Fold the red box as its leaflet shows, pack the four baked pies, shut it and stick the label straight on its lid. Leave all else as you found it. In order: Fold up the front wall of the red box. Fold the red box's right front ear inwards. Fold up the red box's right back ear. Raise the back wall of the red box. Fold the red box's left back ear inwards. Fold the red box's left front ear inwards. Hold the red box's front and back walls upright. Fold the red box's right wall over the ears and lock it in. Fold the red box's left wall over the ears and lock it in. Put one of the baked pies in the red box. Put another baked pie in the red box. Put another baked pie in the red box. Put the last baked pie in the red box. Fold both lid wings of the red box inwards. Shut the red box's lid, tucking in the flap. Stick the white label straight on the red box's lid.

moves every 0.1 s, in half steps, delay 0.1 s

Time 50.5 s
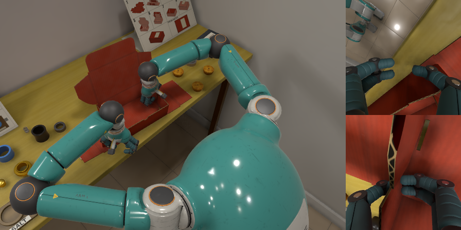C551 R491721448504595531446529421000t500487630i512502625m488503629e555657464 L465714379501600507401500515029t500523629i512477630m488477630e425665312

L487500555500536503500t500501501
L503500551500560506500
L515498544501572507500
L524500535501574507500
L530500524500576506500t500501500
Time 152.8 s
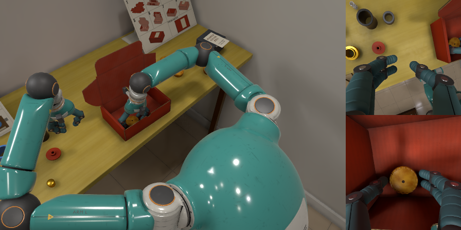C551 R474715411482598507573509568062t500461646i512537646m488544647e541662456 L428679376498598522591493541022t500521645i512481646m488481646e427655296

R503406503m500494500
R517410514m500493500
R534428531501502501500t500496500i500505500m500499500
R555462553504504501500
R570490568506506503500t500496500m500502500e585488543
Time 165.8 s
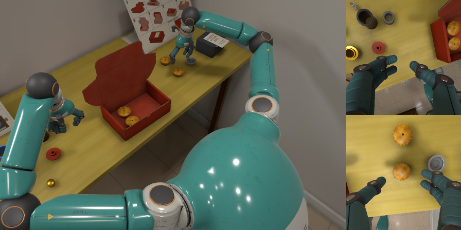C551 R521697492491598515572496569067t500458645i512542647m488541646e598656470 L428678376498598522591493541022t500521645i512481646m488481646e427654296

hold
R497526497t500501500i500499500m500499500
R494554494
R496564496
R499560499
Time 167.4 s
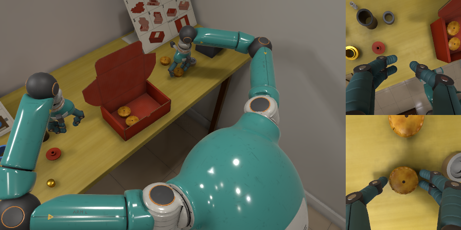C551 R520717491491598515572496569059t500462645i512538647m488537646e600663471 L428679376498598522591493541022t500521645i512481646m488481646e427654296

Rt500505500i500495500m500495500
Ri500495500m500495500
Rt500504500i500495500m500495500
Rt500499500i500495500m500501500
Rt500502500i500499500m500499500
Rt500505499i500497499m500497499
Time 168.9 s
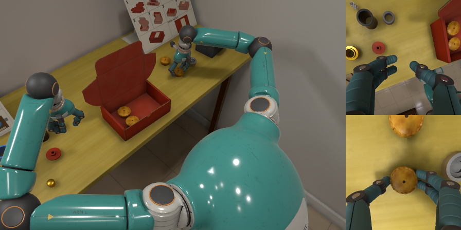C551 R520717491491598515572496569046t500468645i512531647m488532647e600662471 L428679376498598522591493541022t500521645i512481646m488481646e427654296

R501426499
R501416493
R504416482
R516440451
R524466422
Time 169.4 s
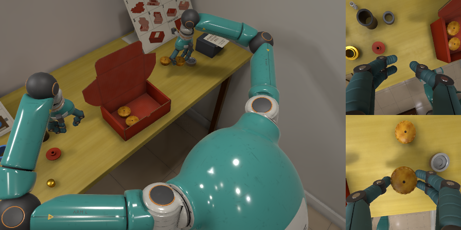C551 R521696489490598515572496569044t500469645i512530646m488531646e599655470 L428679376498598522591493541022t500521645i512481646m488481646e427655296

R524488405501500499500
R513500400
R489504401500500497500e476488501
R464502407
R444500415
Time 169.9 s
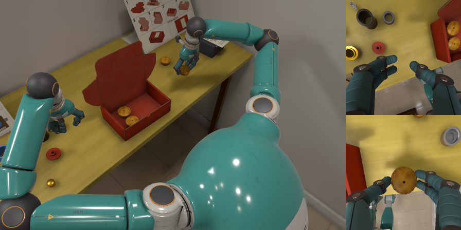C551 R525692467491598516572495569044t500469645i512529646m488530646e601652469 L428678376498598522591493541022t500521645i512481646m488481646e427655296

R432498423499500499500t500504500i500496500m500496500
R428498428t500504499
R425498425e397490487
R427498426500500500500t500505499e407472477
R427496426e407470469
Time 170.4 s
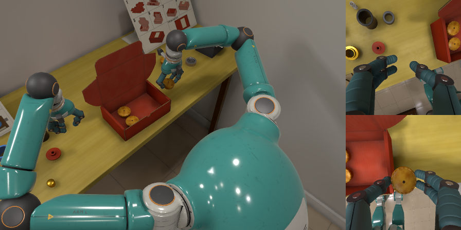C551 R506692443492598516572494569042t500470645i512528647m488529646e575651468 L428679376498598521591493541022t500521645i512481646m488481646e427655296

R428496425500500500500m500496499
R432498429500500500500
R458498457
R487498487
hold
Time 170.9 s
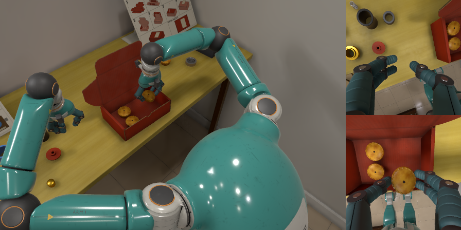C551 R489691425493598517572493569041t500470645i512528647m488529646e552646460 L427679376498598522591493541022t500521645i512481646m488481646e427655296

R501500501
hold
hold
R500528503t500504499i500496499
R500558503500502500500
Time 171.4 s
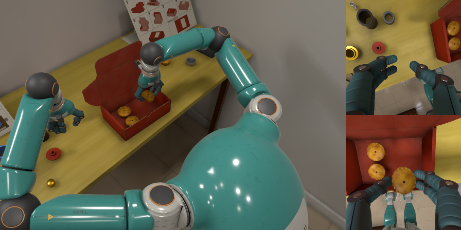C551 R489691425493598517572494569040t500471645i512528647m488529646e552646460 L428679376498598522591493541022t500521645i512481646m488481646e427655296

R500574503
R499574501
R500566500
R501554499
R500542500
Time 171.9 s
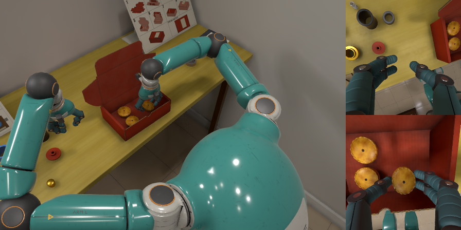C551 R489709426493598517573494568039t500471645i512527646m488528646e552656462 L428679376498598522591493541022t500521645i512481646m488481646e427655296

R500530500i500498500
R500516500t500501500i500499500m500499500
Rt500499500i500501500m500501500
Rt500497500i500502500m500503500
Rt500496500i500504500m500504500
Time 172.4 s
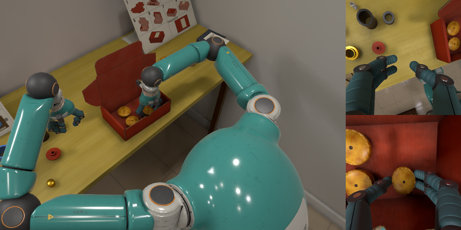C551 R489716426493598517573494568041t500470645i512528647m488529646e552660463 L428678376498598522591493541022t500521645i512481646m488481646e427655296

Rt500495500i500505500m500505500
Rt500493500i500509500m500507500
Rt500494500
hold
hold
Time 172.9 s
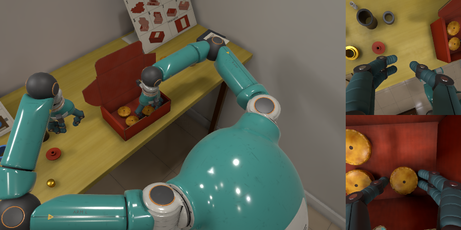C551 R489716426493598517573494568057t500463645i512537647m488536646e552660463 L428679376498598522591493541022t500521645i512481646m488481646e427655296

R500496500
R500480500
R500460500e501470496
R501432499
R504412501
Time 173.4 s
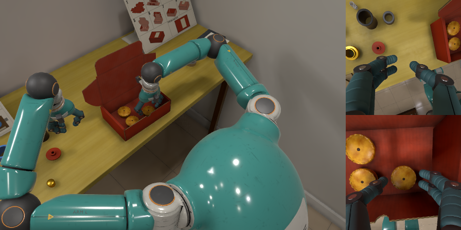C551 R489712426493598517573494568059t500462645i512538647m488537646e552657462 L428679376498598522591493541022t500521645i512481646m488481646e427655296

R513410513501500501500
R527422527503500503500t500495500i500504500m500505500
R549454547504500504500
R566486564507498507500
R575504572507498507500
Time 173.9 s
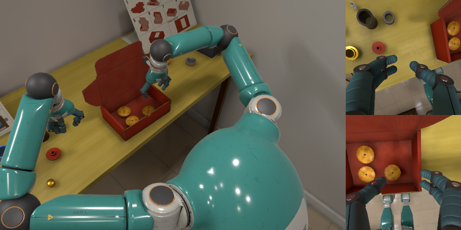C551 R497691433490597520573494568066t500458645i512541647m488541646e561647463 L427679376498598522591493541022t500521645i512481646m488481646e427655296

R572504572507500507500
R572504572508500509500e616498512
R572502572508500509500e622498503
R572502572507500507500
R566504575507500507500
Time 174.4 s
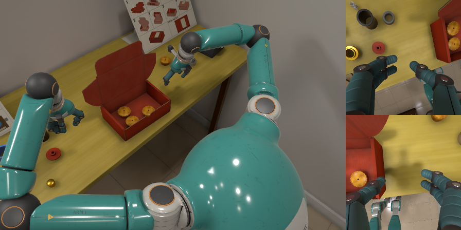C551 R517692454481595526573495569067t500457645i512541647m488542646e592648469 L428679376498598522591493541022t500521645i512481646m488481646e427655296

R542504585506500506500
R518506595504500504500
R488508596503500503500
R464508595
R453510592e458512514
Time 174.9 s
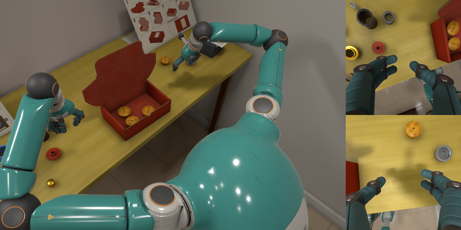C551 R522694478477593530573496569067t500457645i512541647m488542646e610650466 L428678376498598522591493541022t500521645i512481646m488481646e427655296

R452510590e453508513
R453508589500500503500
R452508590
R452508590
R453508583
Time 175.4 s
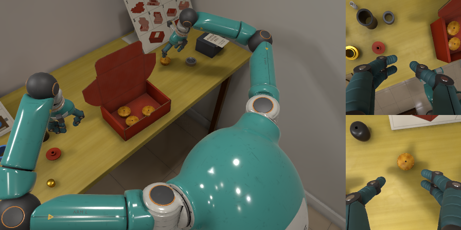C551 R509696503477593529573497569067t500457645i512541647m488542646e597654470 L428679376498598522591493541022t500521645i512481646m488481646e427654296

R469504551
R489502517
hold
R500500497
hold
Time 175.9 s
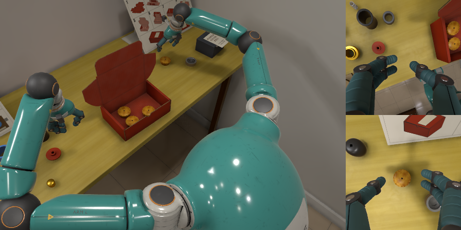C551 R504697512477593529573497569067t500457645i512541647m488542646e588656471 L428678376498598522591493541022t500521645i512481646m488481646e427654296

hold
R500524494t500503500i500498500m500498500
R501550490t500506500i500496500m500496500
R501562493t500502500i500498500m500498500
R500558497t500499500i500501500m500500501
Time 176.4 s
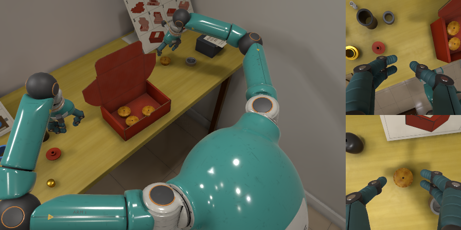C551 R504704511477593529573496569062t500460645i512539647m488540646e589658471 L428679376498598522591493541022t500521645i512481646m488481646e427655296

R499548499i500501500
R499534501i500501500
R500528500
R500524500
R500516500
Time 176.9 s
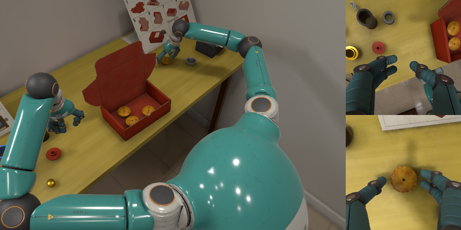C551 R504715511477593529573497569065t500459645i512540647m488541647e590663471 L428679376498598522591493541022t500521645i512481646m488481646e427654296

hold
hold
Rt500504500i500496500m500496499
Rt500505500i500495500m500495499
Ri500495500m500495500
Rt500505500i500495500m500495500
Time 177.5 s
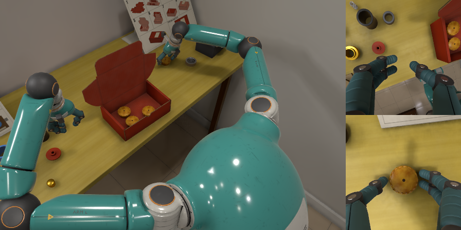C551 R504717511476593529573497569058t500462645i512537647m488537646e590664472 L428679376498598522591493541022t500521645i512481646m488481646e427654296

Rt500505500i500495500m500495500
Ri500495500m500495500
Rt500504500i500495500m500495500
Rt500500501i500499500m500500501
Rt500503500i500498500m500498500
Rt500505499i500497499m500497499
Rt500506499i500496499m500495499
Rt500506499
hold
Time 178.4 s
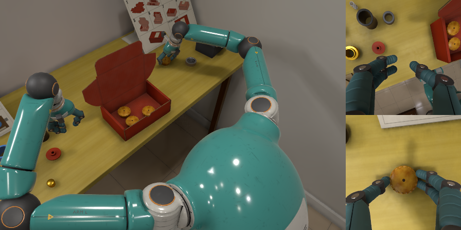C551 R504717511476593529573497569047t500467645i512531646m488532647e590664472 L428679376498598522591493541022t500521645i512481646m488481646e427654296

hold
R500484500
R500464500
R500438500i500496500m500495499
R503422497
R506412489e499460493
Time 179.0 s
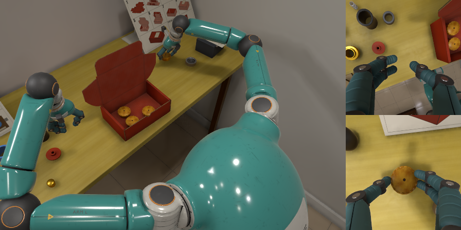C551 R504710511476593529573497569044t500468645i512528646m488532647e589661471 L428679376498598522591493541022t500521645i512481646m488481646e427655296

R511416477
R527442451t500505499m500494499
R540472424
R548494413
R550502408
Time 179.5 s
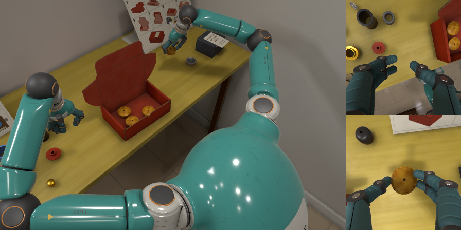C551 R510692500476592530573496569043t500469645i512527646m488531647e596653470 L428679376498598522591493541022t500521645i512481646m488481646e427655296

R550504405500500497500
R547504405
R540504407t500505499i500498499
R529504404e517486492
R490502411499500499500e470488504
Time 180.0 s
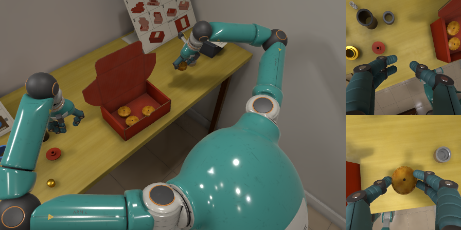C551 R523692473477592531573495569041t500470645i512526646m488530647e609650466 L428679376498598522591493541022t500521645i512481646m488481646e427655296

R451500419
R424500432500500497500
R411498444
R410498449
R410496449e388492490
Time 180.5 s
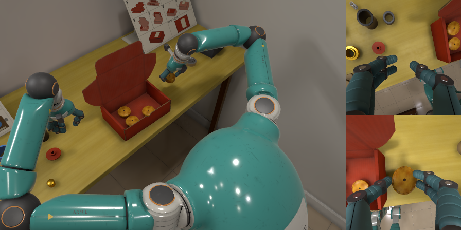C551 R507692453478593531573494568040t500471645i512525645m488530646e589650469 L428679376498598522591493541022t500521645i512481646m488481646e427655296

R410496449
R408498447500498500500
R410498449
R417496453500500500500
R451498470
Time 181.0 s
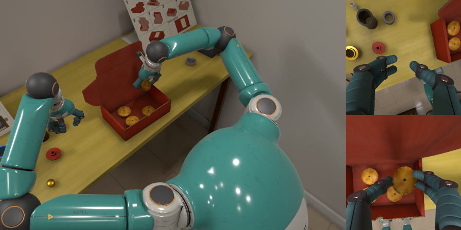C551 R482691439479593531572494569039t500471645i512525645m488530646e559648463 L428679376498598521591493541022t500521645i512481646m488481646e427655296

R484500490501500501500
Rm500495500
hold
Ri500499500
Rm500495499
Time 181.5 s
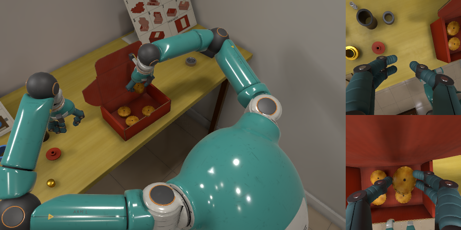C551 R478692437479593531573494569039t500471645i512525645m488529647e552648460 L428679376498598522591493541022t500521645i512481646m488481646e427655296

R500514497504498504500t500504500
R501540496514498511500i500499501
R501562496514498511500
R499572499507498507500
R499572501t500505499i500498500m500494499
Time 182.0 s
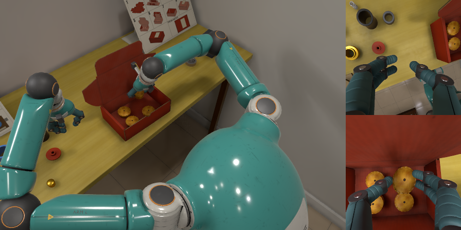C551 R478701436472588538572493569038t500472645i512525646m488529647e552652461 L428679376498598522591493541022t500521645i512481646m488481646e427655296

R500564500
R501548499
R501534499
R500522500t500503500m500497500
Rt500499500i500501500m500501500
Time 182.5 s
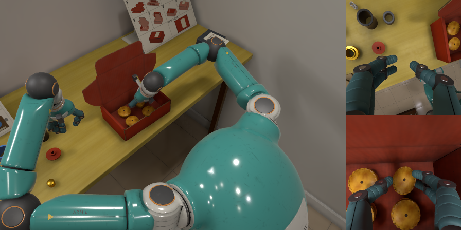C551 R478715436471588538572493569037t500472645i512524646m488528647e552661463 L428679376498598522591493541022t500521645i512481646m488481646e427655296

Rt500498500i500502500m500502500
Rt500497500i500504500m500503500
Rt500497500i500505501m500504500
Rt500493500i500512501m500507500
Rt500492500i500515501m500509500
Ri500515500m500505500
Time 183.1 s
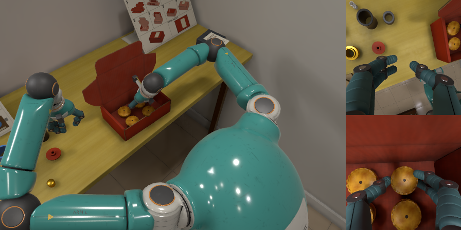C551 R478716436471588538572493569047t500467646i512528646m488534647e552661463 L428679376498598522591493541022t500521645i512481646m488481646e427655296

Ri500507500
Ri500501500
R500490500i500497500
R500470500e500478497
R500444500e504462496 Le501496496
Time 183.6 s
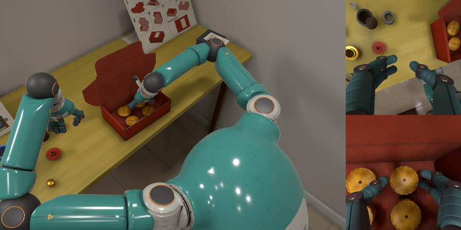C551 R478715436472588538572493569061t500461646i512540647m488539647e552661463 L428679376498598522591493541022t500521645i512481646m488481646e427655296

R500418500
R507404504499498499500
R523414511494496497500
R542428528493492496500t500509500i500492500m500491500
R565454546490488496500t500512500i500488500m500488500
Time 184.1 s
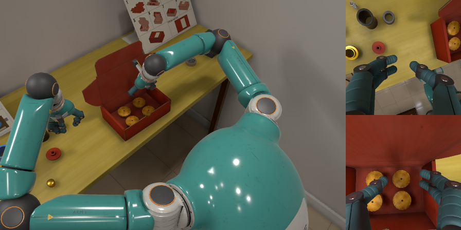C551 R480695437472589536571494570060t500461646i512538647m488539647e556650462 L428679376498598522591493541022t500521645i512481646m488481646e427654296

R580474555489484494500t500512500i500488500m500488500
R585480557487482493500t500512500i500488500m500487500
R583480555486484491500t500504499i500498500m500496499
R580480555486484491500t500506498i500496499m500495498
R582480557487484493500t500502499i500499499m500498499e600494496
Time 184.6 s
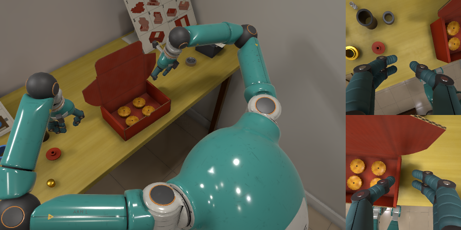C551 R501686451473594522560499580030t500476646i512524647m488523647e583648469 L428679376498598522591493541022t500521645i512481646m488481646e427654296

R583478558487484493500t500505499i500496499m500496499
R582478557487482493500t500504500i500496500m500496500
R582480557486482491500t500500501i500498501m500499501
R563484544489488494500t500500501i500499500m500499500
R528492520496494499500t500498501i500499501m500501501
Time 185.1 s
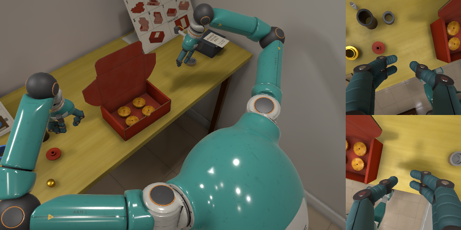C551 R524680467477597505546506588022t500481645i512521646m488519646e608648466 L428678376498598522591493541022t500521645i512481646m488481646e427654296

Ri500499500
hold
hold
B496500499
B483499497
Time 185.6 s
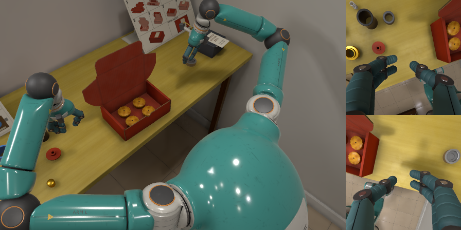C551 R527679469477597503544508589024t500479646i512520647m488520647e611648465 L428679376498598522591493541022t500521645i512481646m488481646e427654296

B467499495
B455499493
B452499493
B457498493
B471499495
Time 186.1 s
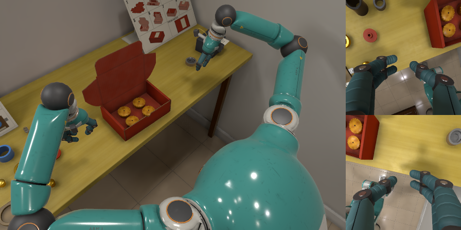C551 R543679457477597503546507589024t500479646i512520647m488521647e626648452 L442678366498598522592493539022t500521645i512481646m488481646e439654287

R496504504499500499500 B488500498
hold
hold
hold
hold
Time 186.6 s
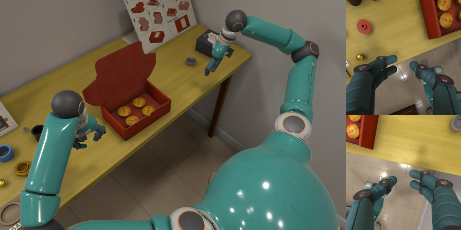C551 R549679453478598503547508588024t500479646i512520647m488521647e632648447 L447679362499598522592493539022t500521645i512481646m488481646e444654282

hold
R499500501
hold
hold
hold
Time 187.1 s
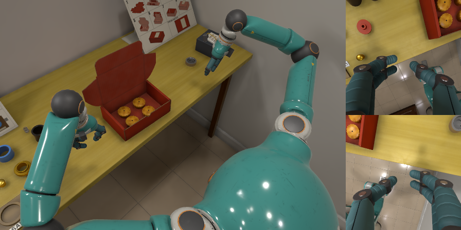C551 R549679453478597503547508588024t500479646i512520647m488521647e632648447 L447679362499598522592493539022t500521645i512481646m488481646e444654282

R464492518504474501500 L484492532502526504500
R427486533509446503500 L466486562503552508500
R410486542510436504500 L458486576504560510500
R412484540510436504500 L459484575504562510500
R415480537511436505500 L462480572506562511500
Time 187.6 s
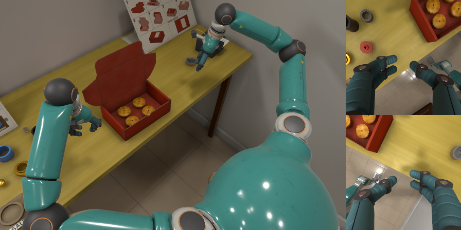C551 R537677458476597500516504599024t500479646i512520647m488520647e619650450 L441676373501597524600496509022t500521645i512481646m488480646e443655293

R415480537511438505500 L463480570506560511500
R413482539511436505500 L461482573506562511500
R415484540511438505500 L461484573504560510500
R424486536511446505500 L466486564504552510500
R437488531510454504500 L474486553504544510500e536460567
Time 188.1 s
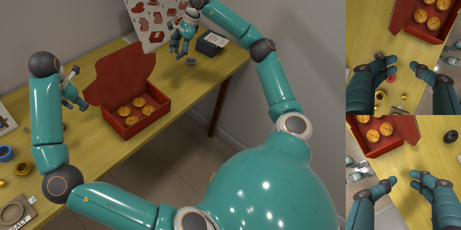C551 R513672469474596492458496591024t500479646i512520647m488520647e591649449 L431672393509596525588505453023t500521645i512481646m488480646e448652317

R443490523509460503500 L483488547504536507500
R449498496506476503500 L504498542503520506500
R455510471 L528510540
R458514463 L539512540
R464512466 L538512536
